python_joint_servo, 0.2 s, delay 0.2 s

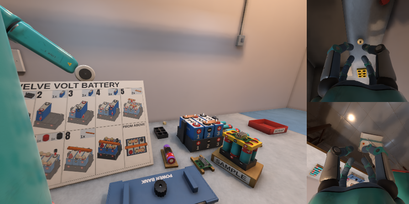R joints 98 97 -80 122 112 -91 -100, 349 -375 283, 0 0 -100, -82 58 0, 31, tips 0 -23 124, 22 0 123, 0 22 123, -22 0 123. L joints 64 119 -100 118 -83 51 114, 242 570 76, 0 0 -100, -27 96 0, 31, tips 0 22 123, 23 0 123, 0 -22 123, -22 0 123. Torso joints 440. Base. Head 46 14. Camera 141 67 283, 67 70 -25, 72 -70 0
right.servo_j([1.706, 1.700, -1.396, 2.136, 1.959, -1.591, -1.737])
right.gripper.move(0.031)
right.move_thumb(0.000, -0.023, 0.124)
right.move_index(0.022, 0.000, 0.123)
right.move_middle(0.000, 0.022, 0.123)
right.move_ring(-0.022, 0.000, 0.123)
left.servo_j([1.115, 2.069, -1.745, 2.058, -1.450, 0.883, 1.991])
left.gripper.move(0.031)
left.move_thumb(0.000, 0.022, 0.123)
left.move_index(0.023, 0.000, 0.123)
left.move_middle(0.000, -0.022, 0.123)
left.move_ring(-0.022, 0.000, 0.123)
torso.move(0.440)
base.move(0.000, 0.000, 0.000)
head.move(0.800, 0.249)

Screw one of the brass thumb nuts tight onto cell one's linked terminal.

right.servo_j([1.706, 1.699, -1.396, 2.136, 1.959, -1.591, -1.736])
left.servo_j([1.089, 2.029, -1.765, 2.026, -1.461, 0.836, 1.992])
left.move_thumb(0.000, 0.023, 0.123)
left.move_index(0.022, 0.000, 0.123)
